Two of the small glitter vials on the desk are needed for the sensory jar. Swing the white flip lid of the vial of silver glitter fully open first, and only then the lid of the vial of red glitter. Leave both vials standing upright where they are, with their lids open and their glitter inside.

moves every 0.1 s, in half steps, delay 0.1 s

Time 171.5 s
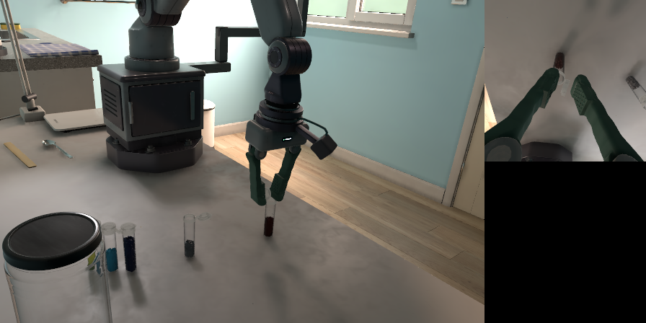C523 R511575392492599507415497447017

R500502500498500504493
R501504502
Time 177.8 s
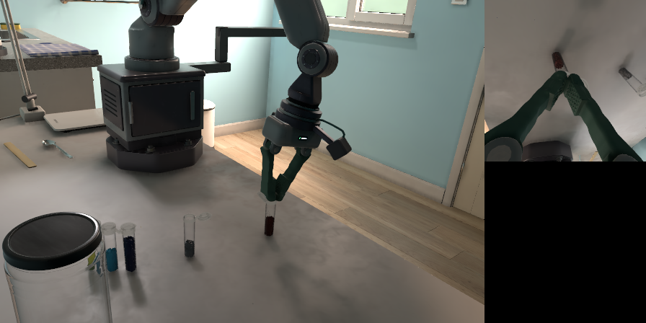C523 R513575394477597497417479449000

R493502497500500500509
R494502499
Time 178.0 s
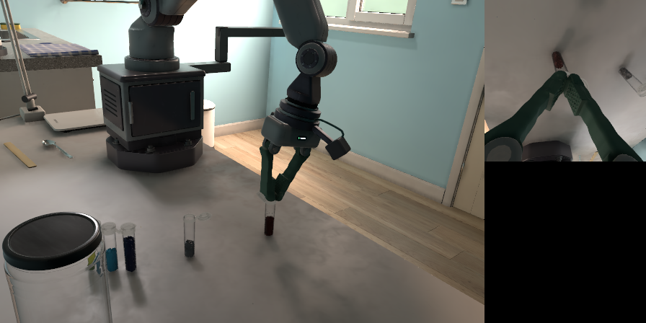C523 R513575394477597498417480448002

R496504501501500502500
hold
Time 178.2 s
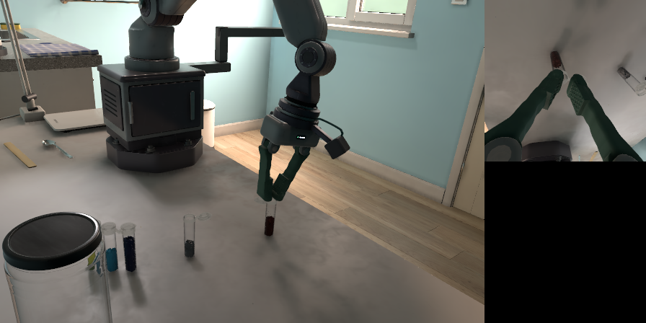C523 R512575393477597498417479448008

hold
hold
R498500501
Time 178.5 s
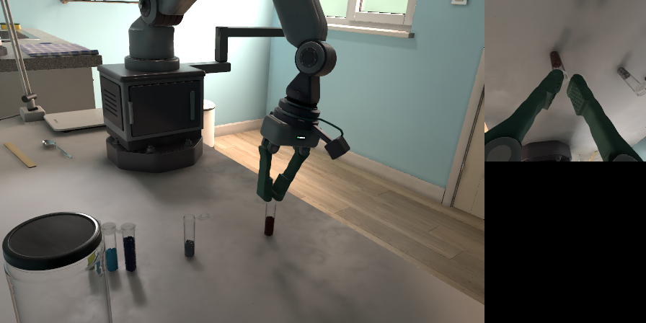C523 R512575393477597498417479448008

R498494501
R498482501
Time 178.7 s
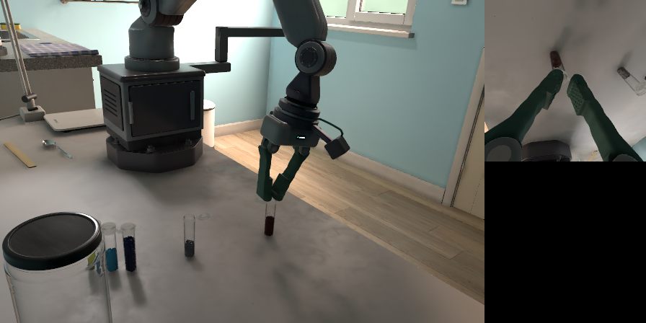C523 R512575393477597498417479448008

R501472502
R504466502
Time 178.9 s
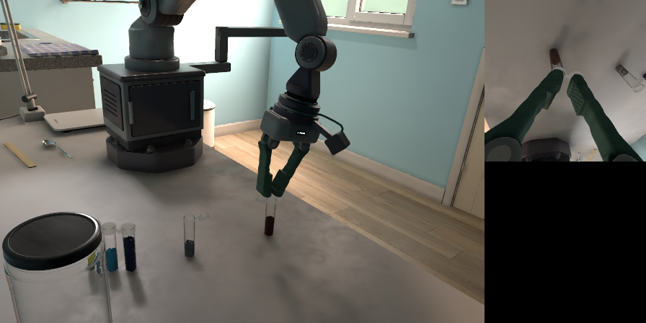C523 R512572394477597498417479448008

R507462503500500500532
R505466504
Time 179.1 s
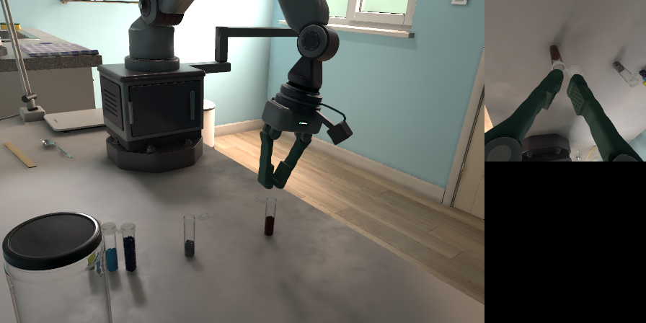C523 R513567394477597498417479448009

R504472502
R503484501
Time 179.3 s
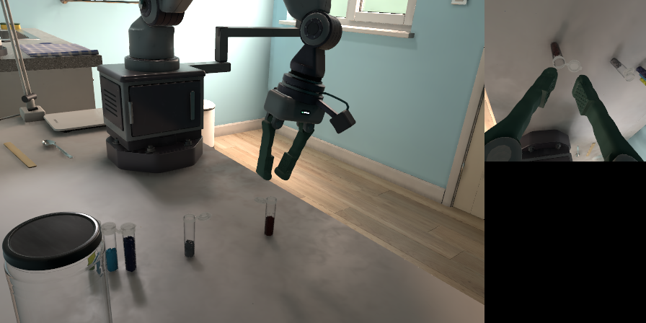C523 R513564394477597498417479448040

hold
hold
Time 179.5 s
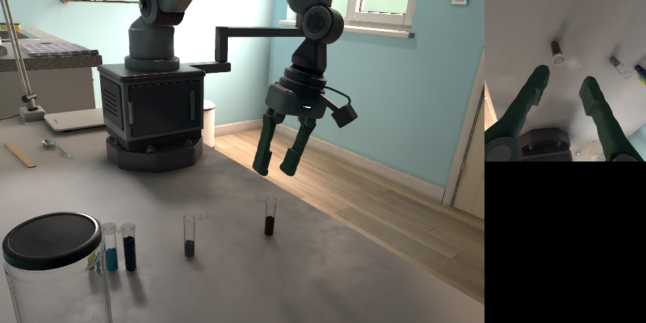C523 R513563394477597498417479448040

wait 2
R496474508500500500510
R490446514500500500540
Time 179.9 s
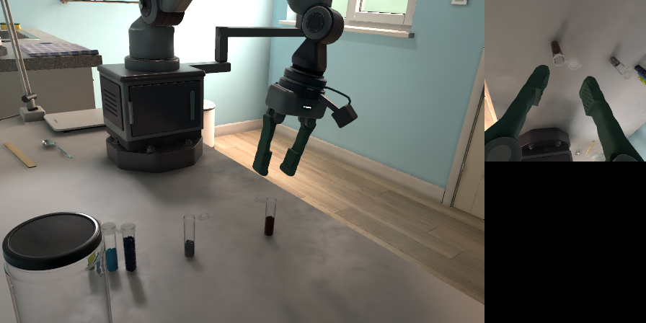C523 R513563395477597498417479448040

R488428518
R485424520500502500540
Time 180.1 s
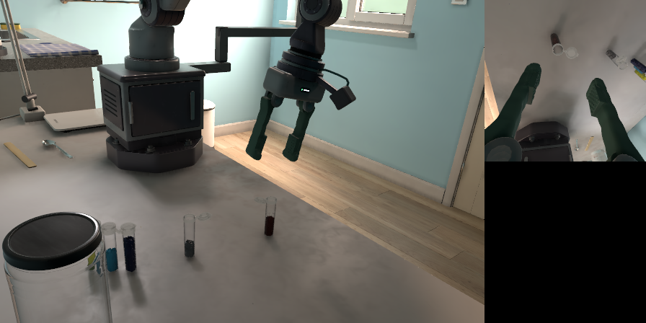C523 R512554397477597498417479448079

R486428519500502500521
R487440516501500502500
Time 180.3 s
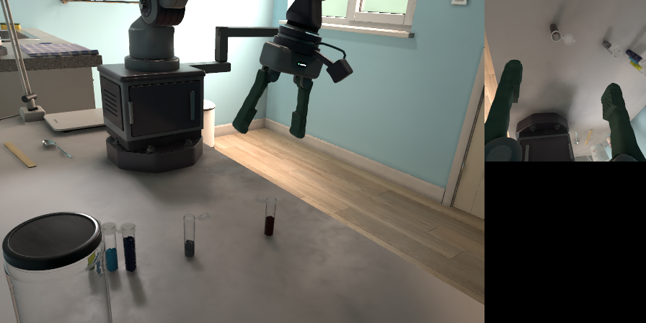C523 R510547399477597497417479449100

R492466510
R498490504
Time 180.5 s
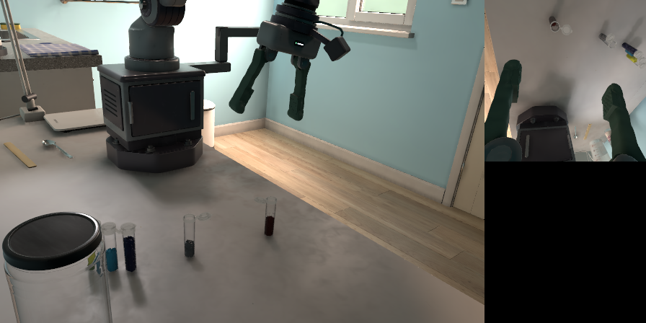C523 R509541400477597498417479449100

hold
hold
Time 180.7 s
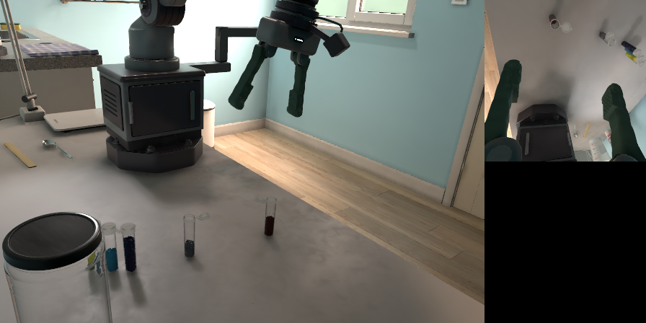C523 R509541400477597498417479449100

hold
hold
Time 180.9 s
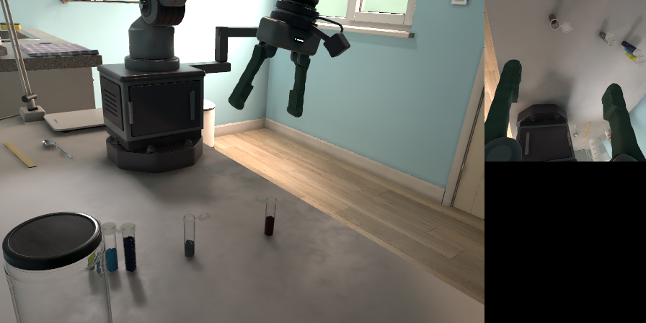C523 R509541400477597498417479449100

hold
hold
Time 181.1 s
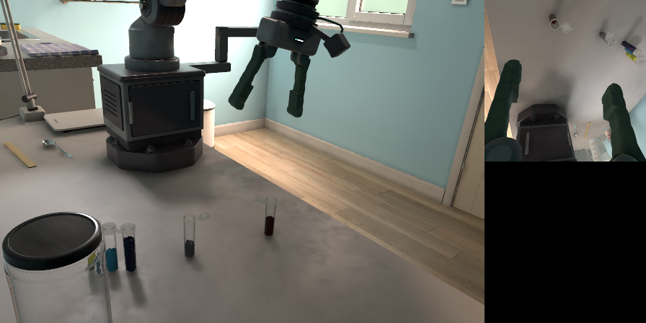C523 R509541400476597498417479449100

hold
hold
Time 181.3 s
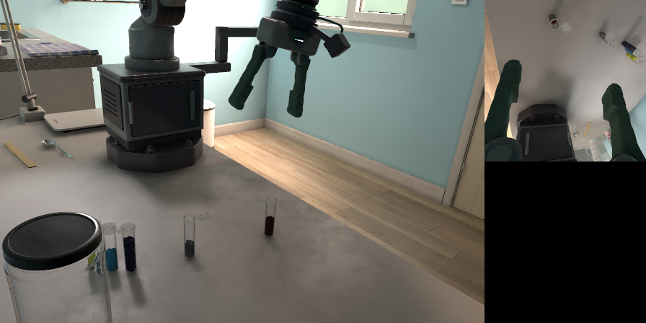C523 R509541400476597498417479449100

done
